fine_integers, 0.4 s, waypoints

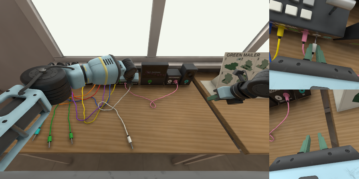R 489 -415 127, 42 0 -91, 0 -100 -1, 26. L 676 33 58, 39 0 -92, -1 -100 0, 14. Base. Head 0 46. Camera 190 0 504, 70 0 -72, 0 -100 0
48910,-41495,12680,-30623,67,-6764,2610,67615,3260,5834,-30769,103,-6286,1367,0,0,0,1,7977

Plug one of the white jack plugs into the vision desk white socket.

48900,-41494,12682,-30620,64,-6766,2611,68202,3286,5861,-30761,86,-6318,0,21,19,0,0,7967
